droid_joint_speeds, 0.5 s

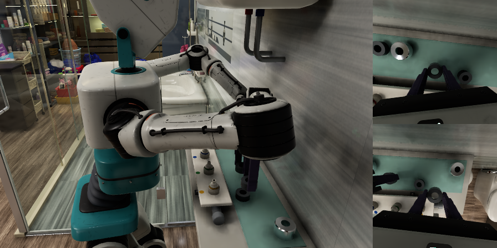R joints 116 49 -114 120 -77 78 -98, 386 -199 122, 0 0 -100, -27 -96 0, 48. L joints 103 5 -115 85 106 -69 78, 452 -16 49, 1 0 -100, 8 -100 0, 48. Torso joints 345. Base. Camera 40 -802 614, 22 88 -41, 97 -25 -1

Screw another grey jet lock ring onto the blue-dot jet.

[0.02, -0.33, 0.11, 0.39, 0.02, -0.14, 0.69, 0.70, 0.41, 0.54, 0.09, 0.86, 0.09, -0.09, 0.26, 0.70, 0.000, 0.000, 0.000, 0.000]
